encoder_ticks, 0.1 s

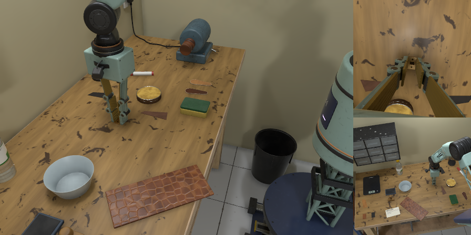R joints -19 52 97 0 31 116, 807 267 24, 0 0 -100, 99 -12 0, 21. Torso joints 155. Camera 384 926 613, 25 -75 -62, -95 -32 0
1832,2645,3149,2048,2398,3364,21,155

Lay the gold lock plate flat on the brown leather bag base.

1830,2635,3154,2048,2404,3366,0,154
